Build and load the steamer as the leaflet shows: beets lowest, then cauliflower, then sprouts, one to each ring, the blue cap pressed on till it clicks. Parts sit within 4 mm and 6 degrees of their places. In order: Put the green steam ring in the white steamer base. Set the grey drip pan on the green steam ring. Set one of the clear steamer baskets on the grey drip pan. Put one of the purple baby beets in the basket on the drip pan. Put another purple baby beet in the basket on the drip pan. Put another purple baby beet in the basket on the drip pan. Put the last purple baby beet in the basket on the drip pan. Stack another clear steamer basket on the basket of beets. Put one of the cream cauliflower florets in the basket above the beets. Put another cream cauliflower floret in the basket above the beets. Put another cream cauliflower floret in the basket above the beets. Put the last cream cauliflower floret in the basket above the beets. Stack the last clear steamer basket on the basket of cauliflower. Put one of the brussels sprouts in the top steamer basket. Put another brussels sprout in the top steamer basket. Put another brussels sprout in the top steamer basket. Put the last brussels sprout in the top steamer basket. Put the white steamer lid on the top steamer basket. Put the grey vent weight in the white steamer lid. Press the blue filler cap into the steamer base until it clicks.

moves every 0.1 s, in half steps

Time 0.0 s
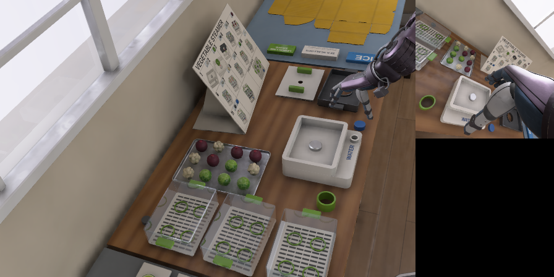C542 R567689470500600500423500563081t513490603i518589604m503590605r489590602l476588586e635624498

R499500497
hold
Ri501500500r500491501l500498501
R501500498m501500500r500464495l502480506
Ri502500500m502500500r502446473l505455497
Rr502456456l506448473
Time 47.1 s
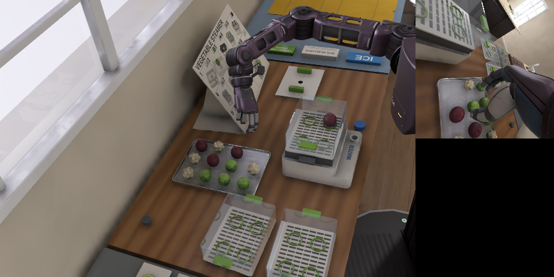C542 R500732511476597491535500406045t512511605i520568606m505568605r492534556l482532550e553687577

R442584498494490513500
R461582498498494510500
R481568498499498506500
R494542499
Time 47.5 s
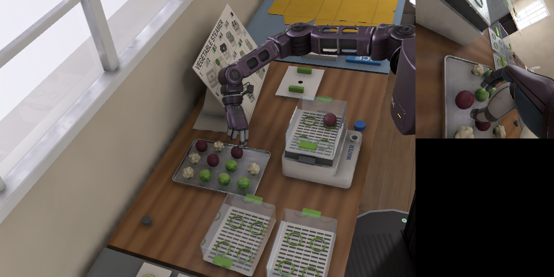C542 R493747511472595488538500408045t512511605i520568606m505568605r492534556l482532550e550697570

hold
hold
hold
R503520497
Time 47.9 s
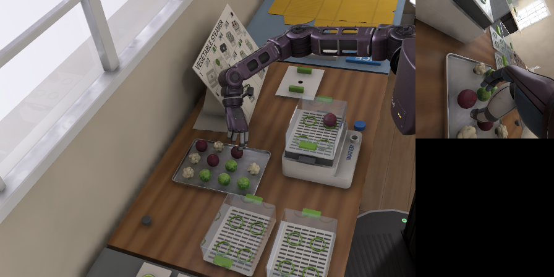C542 R493748511471595488538500408045t512511605i520568606m505568605r492534556l482532550e550699570

R503540497
R502546496
R501538498
R503522499
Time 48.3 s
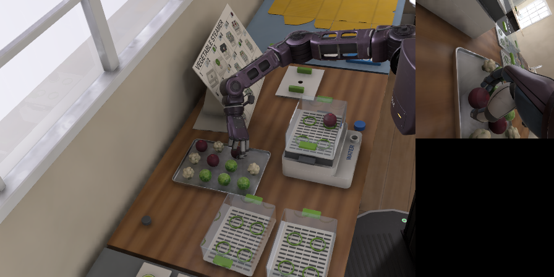C542 R493757511471595488538500408045t512511605i520568606m505568605r492534556l482532550e550703569

R503506499
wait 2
Rt500505500i500490500m500495500
hold
Rt500505500i500495500m500495500
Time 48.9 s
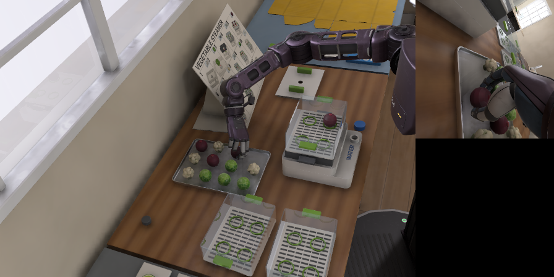C542 R493757511471595488538500408037t513513605i520561606m505564605r492534556l482532550e550704569

Rt500501500i500498500m500495500
Ri500498500m500497500
Rt500504499i500495499m500499499r500500499
Rt501509499i499494499m500498499r500500497l500500498
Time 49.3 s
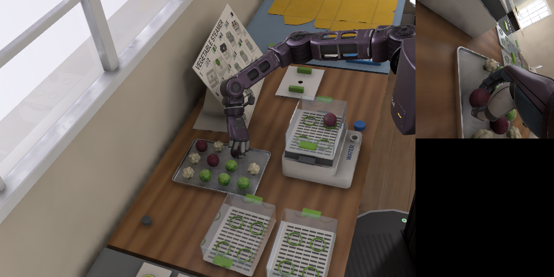C542 R493757511471595488538500408034t512514604i520560606m505561605r492534555l482532550e550704569

Rt501510499l501500498
Rt501510499i499494499m500497500
Ri500492498m500496499r500500498l501501498
Rt501509498r500500498
